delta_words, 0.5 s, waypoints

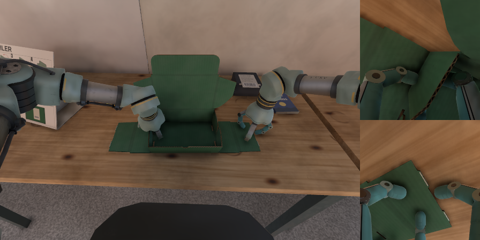R 274 522 454, -10 99 0, 50 5 -87, 48, tips 0 -32 132, 28 17 132, -27 17 133. L -100 518 472, 1 93 38, 51 -33 79, 1, tips 0 7 131, 11 -5 131, -6 -3 130. Base. Head 2 45. Camera 524, 0 70 71, 100 0 0

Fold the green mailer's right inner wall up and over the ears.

R left 9 down 4 away 1 tipaway 0 open 1t500501500i501500502m499499500 L left 1 down 14 tipaway 0 close 1t500495497i489505494m505503496 B500500500 E500500
